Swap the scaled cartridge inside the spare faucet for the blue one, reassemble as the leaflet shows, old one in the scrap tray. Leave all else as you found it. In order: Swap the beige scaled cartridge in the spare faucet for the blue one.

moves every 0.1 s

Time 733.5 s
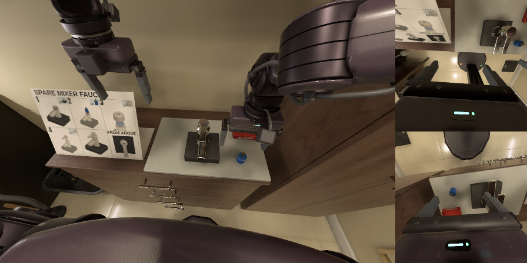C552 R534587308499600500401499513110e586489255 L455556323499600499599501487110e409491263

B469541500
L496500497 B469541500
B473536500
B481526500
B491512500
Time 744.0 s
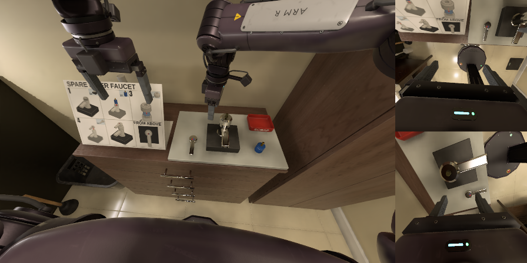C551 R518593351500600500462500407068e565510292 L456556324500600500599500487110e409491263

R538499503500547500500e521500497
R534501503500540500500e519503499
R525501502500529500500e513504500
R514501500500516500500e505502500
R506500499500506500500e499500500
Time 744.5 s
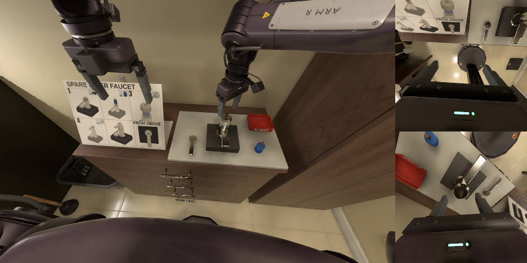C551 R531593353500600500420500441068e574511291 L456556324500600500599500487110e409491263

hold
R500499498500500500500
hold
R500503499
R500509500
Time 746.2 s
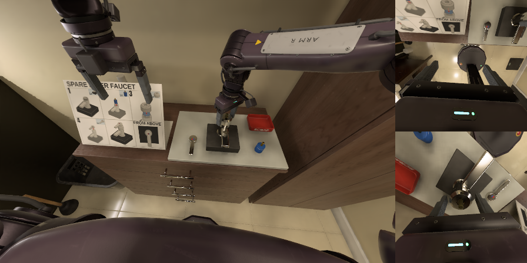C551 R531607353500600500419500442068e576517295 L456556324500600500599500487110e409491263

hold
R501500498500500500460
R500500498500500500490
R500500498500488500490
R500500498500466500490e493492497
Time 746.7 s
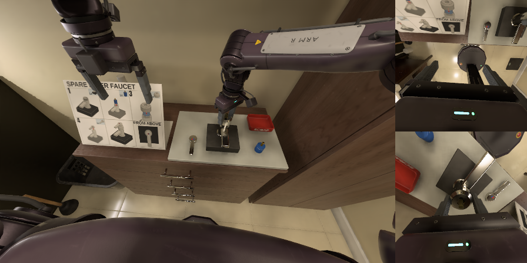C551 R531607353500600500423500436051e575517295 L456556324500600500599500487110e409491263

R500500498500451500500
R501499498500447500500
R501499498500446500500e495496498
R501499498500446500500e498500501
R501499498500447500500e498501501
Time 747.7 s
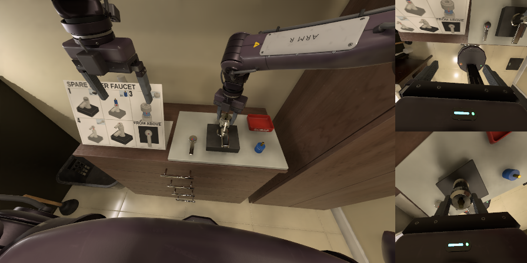C551 R531607353500600500590500457051e573513293 L456557324500600500599500487110e409491263

R501499499500446500500e497501501
R501499499500447500500e497501501
R501499500500447500500e497501501
R500499500500446500500e498502502
R500499500500446500500e499503502
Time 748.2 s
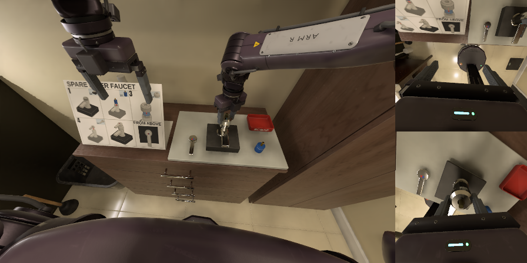C551 R531607353500600500589500545051e572512293 L456556324500600500599500487110e409491263

R500499500500446500500
R500499499500446500500e497500501
R500499499500447500500e500503503
R500499499500447500500e498502502
R499499499500446500500e496500501
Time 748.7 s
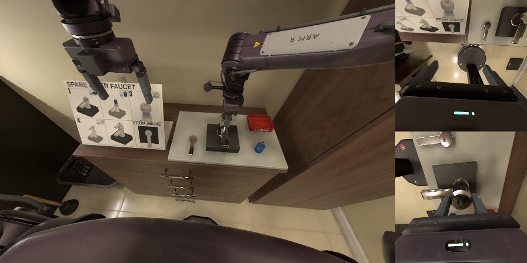C551 R531607353500600500508500600051e572512292 L456557324500600500599500487110e409491263

R499499499500446500500
R499499499500446500500
R499500499500458500500
R500500499500480500500
hold
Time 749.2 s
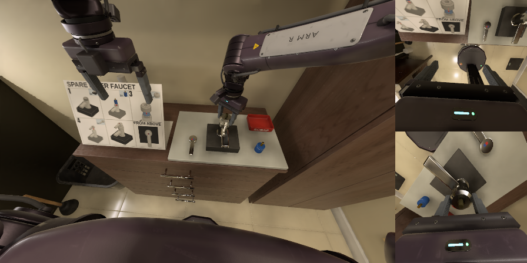C551 R531607353500600500428500569051e570509291 L456557324500600500599500487110e409491263

hold
R500500498500500500511
hold
hold
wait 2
R500499499
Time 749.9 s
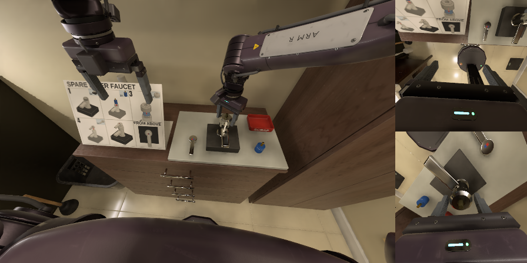C551 R531607353500600500427500568062e570509290 L456557324500600500599500487110e409491263

R501499499500504500500
R501499499500523500500
R501499499500543500500
R501500499500551500500
R501500499500553500500
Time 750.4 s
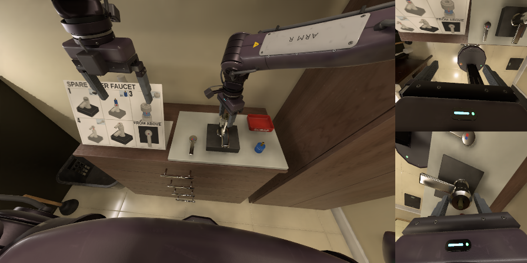C551 R531607353500600500472500596062e572512293 L456557324500600500599500487110e409491263

R501499498500554500500
R501499498500553500500
R501500498500553500500
R501500499500553500500
R500499499500553500500e500505503
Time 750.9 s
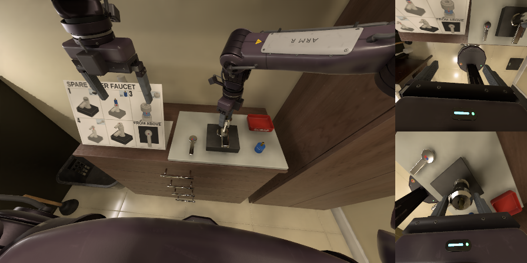C551 R531607353500600500567500574062e577519296 L456557324500600500599500487110e409491263

R500499499500553500500e498501501
R500499498500553500500e498501501
R501499498500553500500e498501501
R501499499500553499500e498501501
R501500499500553500500e497500501
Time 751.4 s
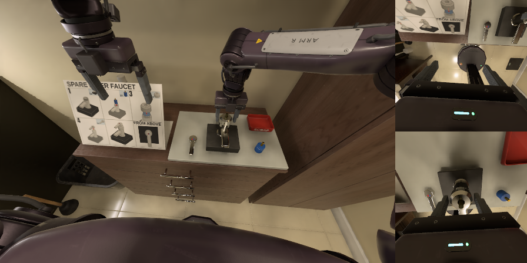C551 R531607353500600499598500482062e577519296 L456557324500600500599500487110e409491263

R500500499500554500500e499502501
R501499498500554500500e499502501
R501499498500553500500e498500501
R501499499500553499500e498501501
R500499499500553499500e497501501
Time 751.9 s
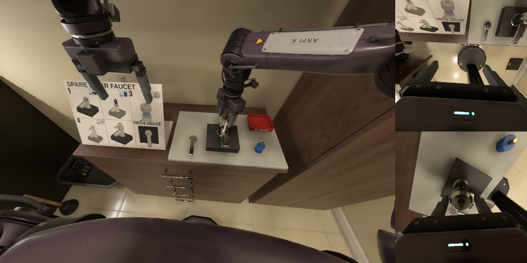C551 R531607353500600500546500411062e577519296 L456556324500600500599500487110e409491263

R500500499500553500500e499503502
R500500499500553500500e500502501
R501500498500554500500e499502501
R501499498500553500500e499502501
R501499499500553500500e498500501
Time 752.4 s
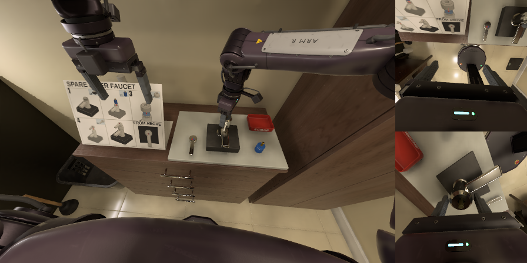C551 R531607353500600500440500420062e577520296 L456556324500600500599500487110e409491263

R501499499500553500500e498501501
R500499498500553500500e498501501
R501500498500553500500e500504502
R501500499500550500500
R501500499500531500500
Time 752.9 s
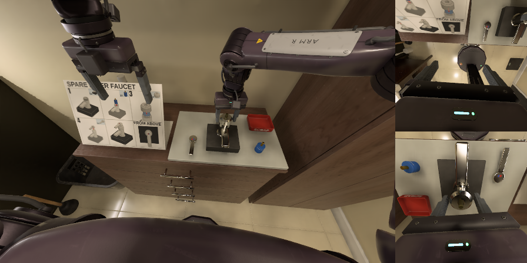C551 R531607353500600500400500507062e578521296 L456556324500600500599500487110e409491263

hold
hold
R500499498500500500500
hold
hold
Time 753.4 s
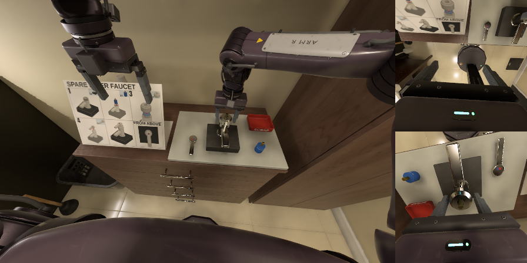C551 R531607353500600500401500516062e578522297 L456556324500600500599500487110e409491263

R501499499501500500460
R501500499501500500460
R501500499500500500460
R501499498500500500460
R500499499500500500490
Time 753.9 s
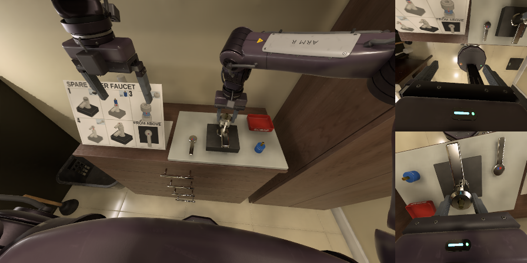C551 R531607353500600500401500516051e578522297 L456556324500600500599500487110e409491263

R500499499500500500490
R500499499500496500490
R500499499500477500500e495494498
R500499499500457500500
R500499499500448500500
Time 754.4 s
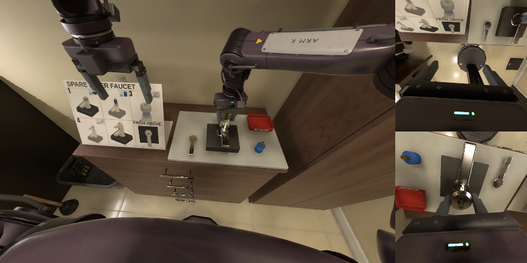C551 R531607353500600500404500472051e577519296 L456556324500600500599500487110e409491263

R500499499500447500500e492488496
R500499499500447500500
R500499499500447500500
R500499499500447500500
R500499499500447500500
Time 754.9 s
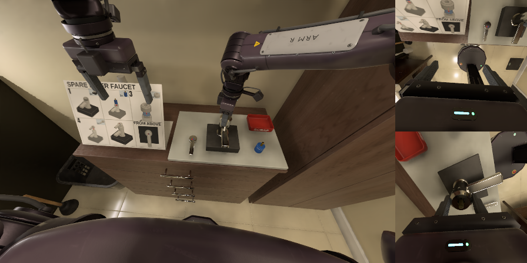C551 R531607353500600500472500404051e573514293 L456557324500600500599500487110e409491263

R500499499500447500500e495497499
R500499499500447500500e498501501
R500499499500447500500e498502501
R500499499500446500500e499503502
R500499499500446500500e499503502
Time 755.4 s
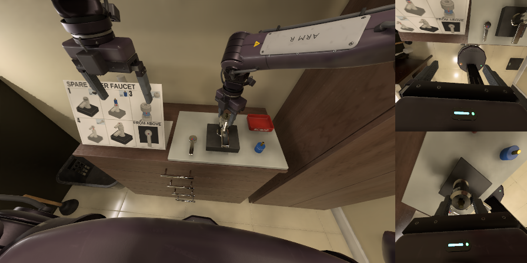C551 R531606353500600500560500420051e573512293 L456556324500600500599500487110e409491263

R500499499500447500500
R500499499500447500500e497500501
R500499499500447500500e499504503
R500499499500447500500e498502502
R500499499500447500500e498501502
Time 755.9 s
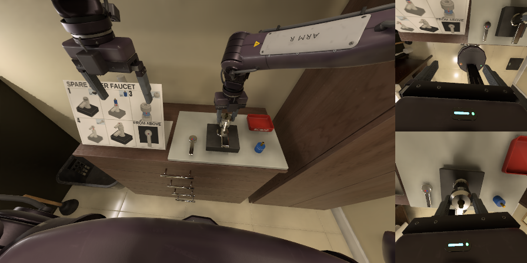C551 R531606353500600500598500518051e572512292 L456556324500600500599500487110e409491263

R500499499500447500500e499503502
R500499499500447500500
R500499499500447500500e497500501
R500499499500447500500e500503503
R500499499500447500500e500503502
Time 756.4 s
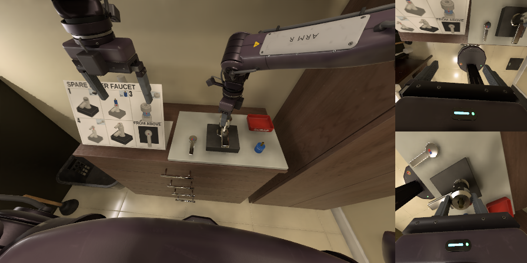C551 R531607353500600500537500593051e572512292 L456557324500600500599500487110e409491263

R500499499500446500500e497501501
R500499499500446500500e497500501
R500499499500447500500
R500499499500447500500
R500499499500450500500
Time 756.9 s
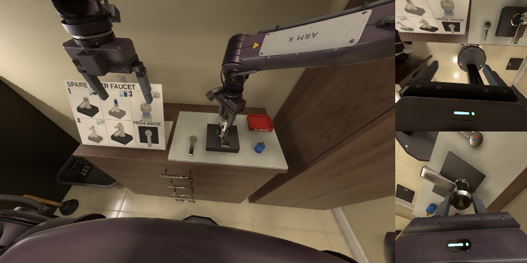C551 R531607353500600500441500581051e570510291 L456557324500600500599500487110e409491263

R500499499500470500500
R500499499500490500500
R500499499500498500500
hold
hold
R500499499500500500511
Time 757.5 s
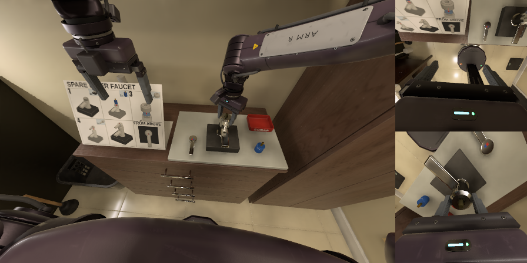C551 R531607353500600500427500569051e569508290 L456557324500600500599500487110e409491263

hold
hold
hold
R501500498500504500500
R501500498500523500500
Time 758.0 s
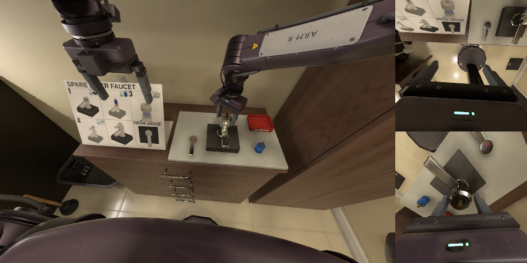C551 R531606353500600500429500570062e569508290 L456557324500600500599500487110e409491263

R501499498500543500500
R502499499500552500500
R501500499500553500500
R501500499500553500500
R501499499500553500500
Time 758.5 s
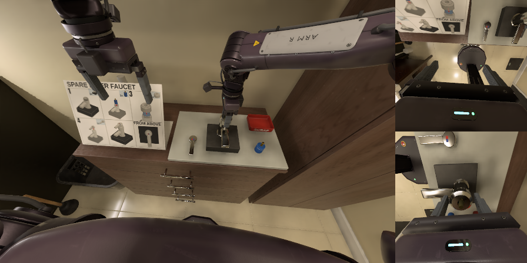C551 R531606353500600500513500599062e574514294 L456557324500600500599500487110e409491263

R501499498500553500500
R501500498501553500500
R500500499501553500500e502509504
R501500499500553500500e498505503
R500499498500553500500e497501501
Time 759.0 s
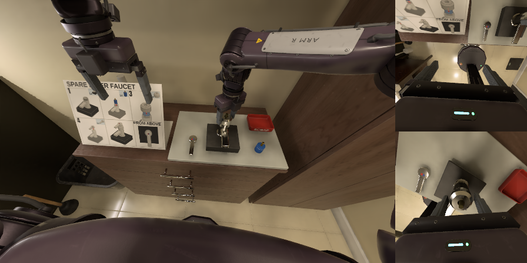C551 R531606353500600500586500550062e577519296 L456556324500600500599500487110e409491263

R500499498500553500500e498501501
R501499498500553500500e498500501
R501499499500553500500e498500501
R501499499500553500500e498502502
R500500499500553500500e498501501
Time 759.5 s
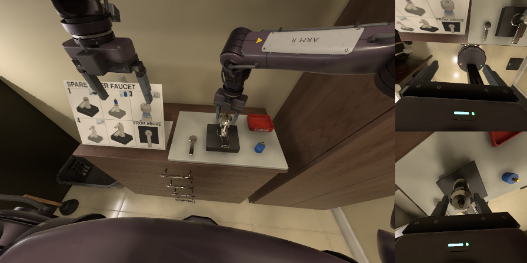C551 R531606353500600500583500445062e577519296 L456557324500600500599500487110e409491263

R501500499500553500500e498501501
R501499498500553500500e498501501
R500499498500554500500e498501501
R500499499500554500500e498502502
R501500499500553500500e498501501
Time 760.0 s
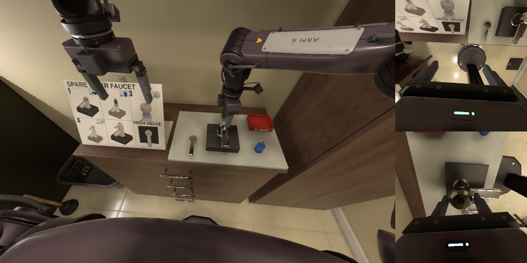C551 R531606353500600500497500400062e577519296 L456556324500600500599500487110e409491263

R501500499500553500500e498501501
R501499498500553500500e498501501
R500499498500553500500e498500501
R501499499500553500500e498502502
R501499499500553500500e498501501
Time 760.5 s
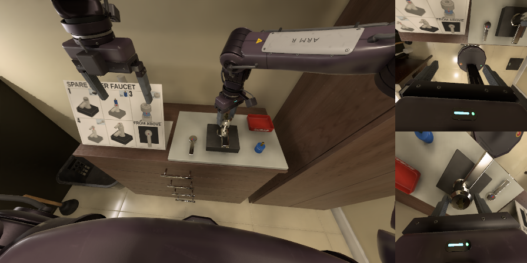C551 R531606353500600500414500450062e577519296 L456557324500600500599500487110e409491263

R501500499500554500500e499504502
R500500498500549500500
R501500498500531500500
R501499499
hold
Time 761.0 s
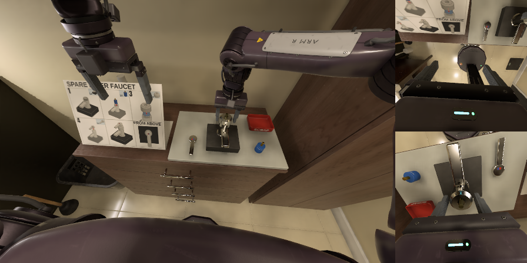C551 R531606353500600500401500516062e578521296 L456556324500600500599500487110e409491263

hold
R500499499500500500460
R501500499500500500460
R501500498500500500460
R501500498500500500460
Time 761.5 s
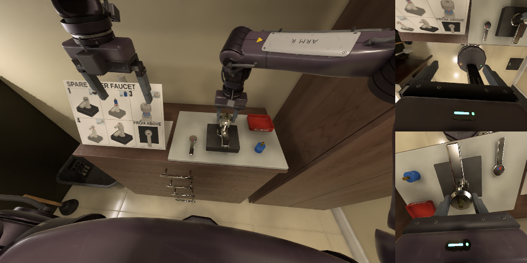C551 R531606353500600500401500516052e578521296 L456556324500600500599500487110e409491263

R500499498500500500490
R500499498501500501490
R500499498500496501490
R500499498500477500500e494494499
R500499498500457500500
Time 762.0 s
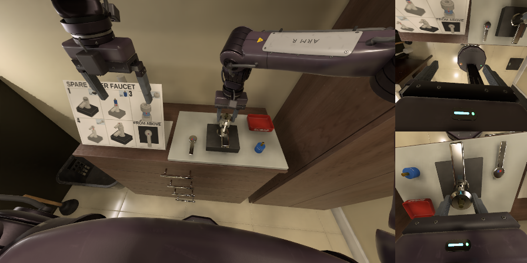C551 R531606353500600500400500501051e577520296 L456556324500600500599500487110e409491263

R500499498500449500500
R500499498500447500500e491489496
R500499498500447500500
R500499498500447500500
R500499499500447500500
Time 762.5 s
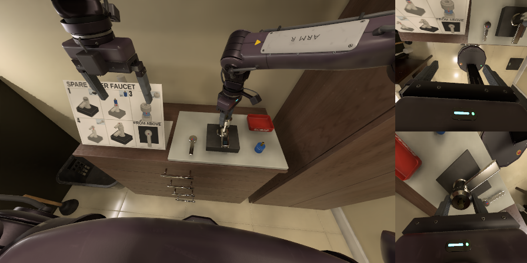C551 R531606353500600500445500417051e574514293 L456556324500600500599500487110e409491263

R501499499500447500500
R501499499500446500500e496499500
R501499499500446500500e499503503
R501499499500447500500
R500499499500447500500e497500501
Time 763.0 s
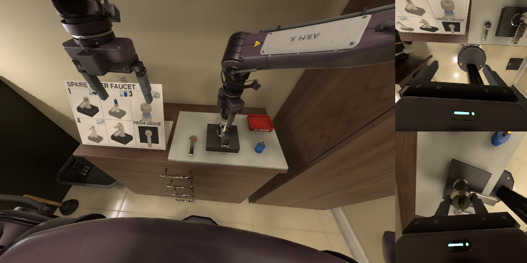C551 R531606353500600500542500409051e572512292 L456557324500600500599500487110e409491263

R500499499500447500500e499504502
R500499499500447500500e498503502
R500499499500447500500e497501502
R500499499500446500500e498502502
R500499499500447500500
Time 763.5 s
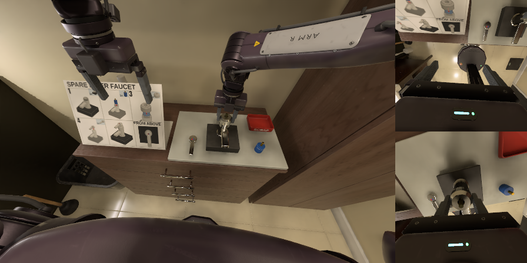C551 R531606353500600500599500488051e573512292 L456557324500600500599500487110e409491263

R500499499500447500500e496500501
R500499499500447500500e499503503
R500499499500447500500e499503503
R500499499500446500500e498502502
R500499499500446500500e497501501
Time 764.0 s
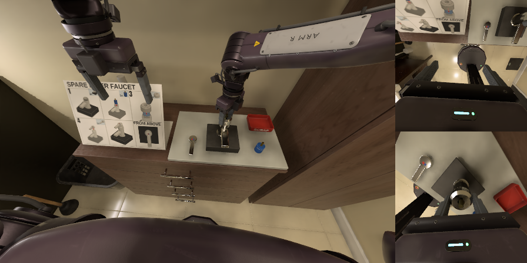C551 R531606353500600500563500578051e572512292 L456557324500600500599500487110e409491263

R500499499500447500500e497501501
R500499499500447500500e497501501
R500499499500446500500e497501501
R500499499500447500500
R500499499500447500500
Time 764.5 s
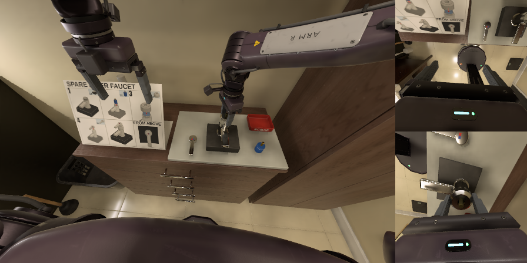C551 R531606353500600500467500595051e571511292 L456556324500600500599500487110e409491263

R500499499500450500500
R500499499500469500500
R500499499500489500500
hold
hold
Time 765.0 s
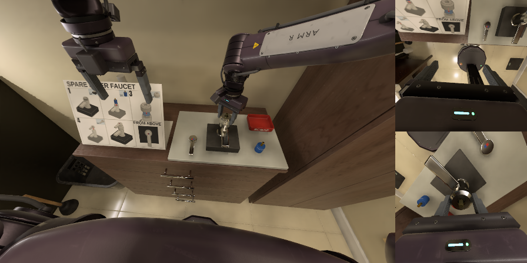C551 R531606353500600500427500568051e569508290 L456556324500600500599500487110e409491263

R500499499500501500511
hold
hold
hold
hold
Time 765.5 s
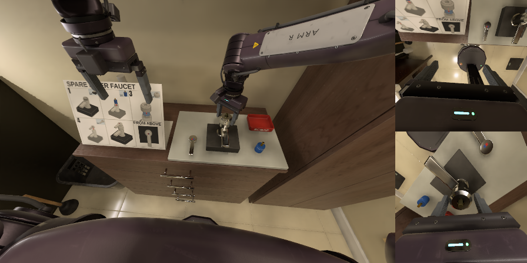C551 R531606353500600500427500569063e569508290 L456556324500600500599500487110e409491263

hold
R501500498500504500500
R501500498500522500500
R501499498500543500500
R501499499500552500500
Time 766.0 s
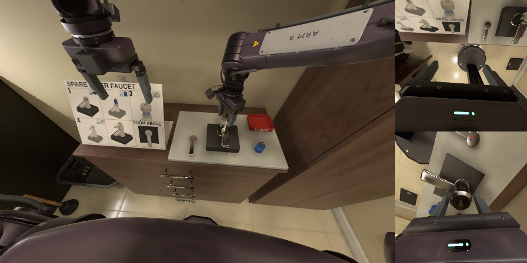C551 R531606353500600500464500593062e571510291 L456556324500600500599500487110e409491263

R501500499500554500500
R501500499500554500500
R501499499501554500500
R501499498500553500500
R501499498500553500500
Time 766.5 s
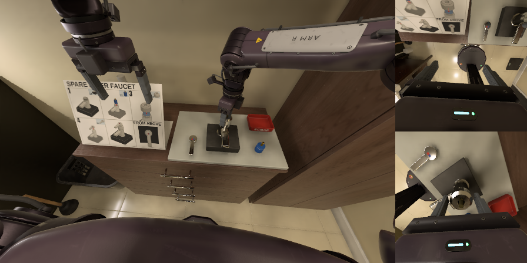C551 R531606353500600500552500585062e576517295 L456556324500600500599500487110e409491263

R501500499500554500500e501507504
R501500499500554500500
R500499498500554500500e497501502
R500500498500554500500e497499501
R500499498500553500500e497500501
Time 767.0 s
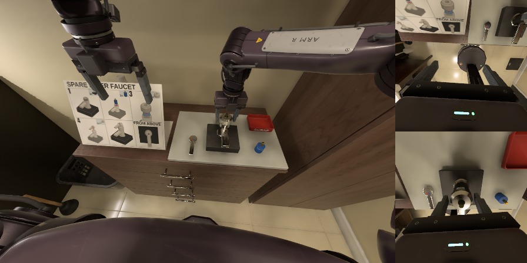C551 R531606353500600500599500489062e577519295 L456557324500600500599500487110e409491263

R501499499500554500500e497501501
R501499499500554500500e498501501
R501499499500550500500e497500501
R501500498500531500500
hold
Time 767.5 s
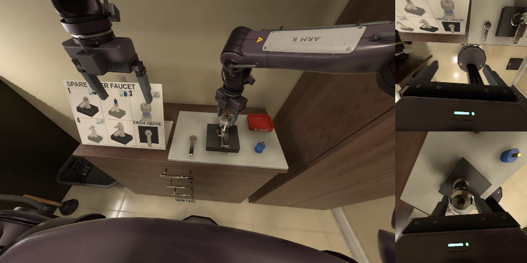C551 R531606353500600500563500422062e577519295 L456556324500600500599500487110e409491263

hold
R501499499500500500500
R501499499500500500460
R500500499500500500460
R500500499500500500460
hold
R501499498
